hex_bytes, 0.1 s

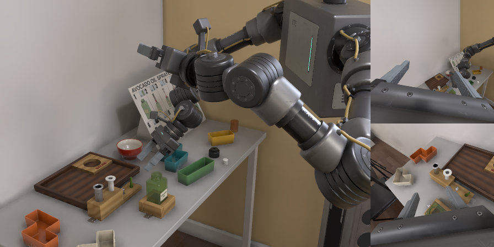R -127 710 1303, -68 69 -26, -35 0 94, 67. L -41 272 974, -47 7 88, 82 41 40, 110. Camera 1646, 0 40 91, 100 -1 0

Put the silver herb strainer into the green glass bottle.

8948378D08097FF7F371F800800800800800800000
